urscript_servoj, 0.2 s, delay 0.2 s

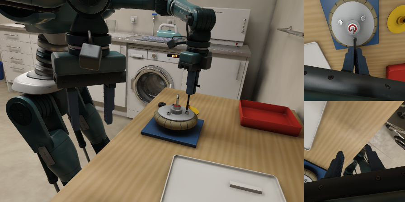R joints 72 96 -77 125 -92 85 -100, 307 -410 182, 0 0 -100, -77 -64 1, 49. L joints 90 -5 -101 62 -85 80 34, 489 -85 152, -1 -1 -100, 54 84 -1, 5. Torso joints 438. Base. Camera 463 -737 371, -14 91 -38, 98 17 6
servoj([1.2506, 1.6781, -1.3516, 2.1880, -1.6011, 1.4755, -1.7447]) # right
rq_move(142) # right
servoj([1.5665, -0.0928, -1.7568, 1.0827, -1.4754, 1.4031, 0.5988]) # left
rq_move(243) # left
set_torso([0.438])
set_base([0.000, 0.000, 0.0000])

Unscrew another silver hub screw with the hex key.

servoj([1.5547, -0.0907, -1.7374, 1.0962, -1.5002, 1.4154, -0.3248]) # left
rq_move(255) # left
set_base([0.000, 0.000, -0.0003])
